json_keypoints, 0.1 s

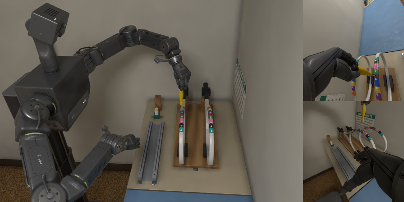R 314 -21 289, -44 41 -80, 74 67 -6, 81, tips 13 -10 103, 18 89 104, 3 90 105, -11 90 102, -24 88 86. L 529 240 432, 3 3 -100, -67 75 0, 10, tips 13 -27 104, 20 -50 105, 6 -49 105, -9 -36 47, -18 -35 43. Base. Camera 683 -836 1097, -23 80 -56, 97 22 -8
{"right": {"points": [366.6, -70.1, 384.8, 277.2, -54.7, 291.5, 351.4, 13.0, 285.8], "thumb": [12.6, -10.4, 103.3], "index": [17.7, 89.0, 104.3], "middle": [3.3, 89.6, 105.3], "ring": [-10.5, 89.9, 102.2], "little": [-23.7, 87.9, 85.7]}, "left": {"points": [524.7, 236.5, 551.9, 518.6, 251.7, 432.1, 538.8, 229.1, 432.0], "thumb": [12.8, -26.7, 104.3], "index": [19.8, -50.0, 104.7], "middle": [5.7, -49.2, 104.6], "ring": [-8.8, -36.0, 47.0], "little": [-18.2, -34.7, 42.9]}, "base": [0.0, 0.0, 0.000]}

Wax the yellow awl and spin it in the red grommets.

{"right": {"points": [369.0, -70.3, 383.9, 279.4, -55.0, 290.8, 353.6, 12.8, 285.0], "ring": [-10.6, 89.9, 102.2]}, "left": {"points": [526.7, 237.7, 547.9, 526.2, 246.9, 427.9, 538.4, 231.0, 428.3], "thumb": [14.9, -44.6, 98.2], "index": [18.5, -43.2, 102.6], "middle": [4.9, -39.4, 99.9], "ring": [-9.0, -36.2, 46.7], "little": [-17.7, -34.3, 43.3]}, "base": [-0.1, 0.0, 0.000]}
